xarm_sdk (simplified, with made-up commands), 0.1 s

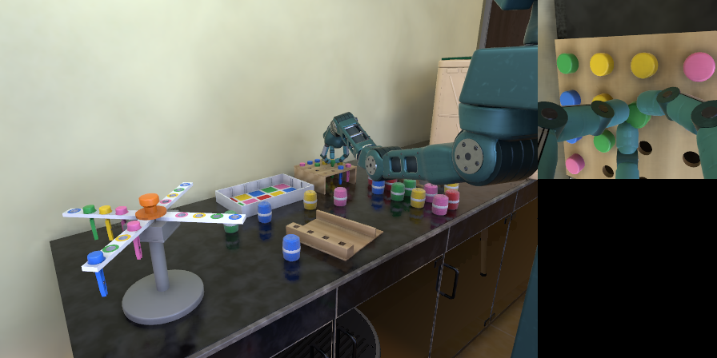R 812 -172 106, 45 -19 -87, -80 34 -49, 13, tips 0 -8 147, 16 9 151, -16 9 151. Base. Camera -291 598 475, 87 -39 -32, -42 -91 -4
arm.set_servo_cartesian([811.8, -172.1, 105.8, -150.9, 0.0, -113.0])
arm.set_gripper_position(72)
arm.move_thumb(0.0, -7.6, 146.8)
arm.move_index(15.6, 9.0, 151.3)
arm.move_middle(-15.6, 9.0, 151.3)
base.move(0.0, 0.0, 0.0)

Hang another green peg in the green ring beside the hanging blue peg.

arm.set_servo_cartesian([811.9, -172.1, 121.0, -150.8, 0.0, -113.0])
arm.set_gripper_position(0)
arm.move_thumb(0.0, -7.8, 146.9)
arm.move_index(1.5, 0.5, 143.6)
arm.move_middle(-1.5, 0.5, 143.6)
